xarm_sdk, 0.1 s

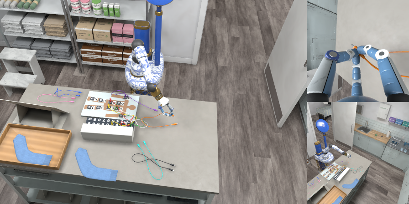R 588 320 173, 35 62 -70, -36 -61 -71, 1, tips 0 -6 142, 10 1 144, -10 1 144. Base. Camera 1857 306 1796, -64 -6 -76, -11 99 1
arm.set_servo_cartesian([587.9, 319.8, 173.0, -134.7, 0.6, -29.9])
arm.set_gripper_position(5)
arm.move_thumb(0.0, -5.6, 142.4)
arm.move_index(9.7, 0.7, 144.1)
arm.move_middle(-9.8, 0.9, 144.2)
base.move(0.0, 0.0, 0.0)

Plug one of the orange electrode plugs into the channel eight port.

arm.set_servo_cartesian([565.4, 283.6, 208.8, -134.7, 0.6, -33.4])
arm.set_gripper_position(104)
arm.move_thumb(0.0, 9.3, 132.2)
arm.move_index(-17.9, -9.9, 122.9)
arm.move_middle(17.7, -10.4, 123.2)
base.move(0.1, 0.0, 0.0)
